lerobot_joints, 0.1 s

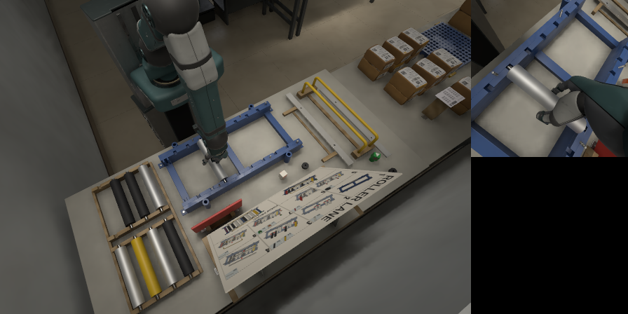R joints 7 38 134 14 -85, 331 -65 70, -22 -58 -79, 9 79 -61, 18, tips 21 34 125, 20 95 126, 8 39 62. Torso joints 742. Base. Camera 706 -214 902, -35 27 -90, 65 76 -3
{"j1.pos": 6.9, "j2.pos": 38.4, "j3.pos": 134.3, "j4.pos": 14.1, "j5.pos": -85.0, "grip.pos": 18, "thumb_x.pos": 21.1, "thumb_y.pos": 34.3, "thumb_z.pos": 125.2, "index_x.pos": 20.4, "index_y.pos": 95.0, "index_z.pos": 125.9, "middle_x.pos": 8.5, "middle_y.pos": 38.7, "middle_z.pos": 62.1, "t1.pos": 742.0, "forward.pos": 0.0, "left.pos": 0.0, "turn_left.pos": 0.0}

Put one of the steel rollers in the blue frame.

{"j1.pos": 5.9, "j2.pos": 37.0, "j3.pos": 134.9, "j4.pos": 14.8, "j5.pos": -85.0, "grip.pos": 14, "thumb_x.pos": 21.0, "thumb_y.pos": 34.0, "thumb_z.pos": 125.3, "index_x.pos": 21.4, "index_y.pos": 87.0, "index_z.pos": 125.9, "middle_x.pos": 4.5, "middle_y.pos": 40.7, "middle_z.pos": 62.1, "t1.pos": 742.1, "forward.pos": 0.1, "left.pos": 0.0, "turn_left.pos": 0.0}
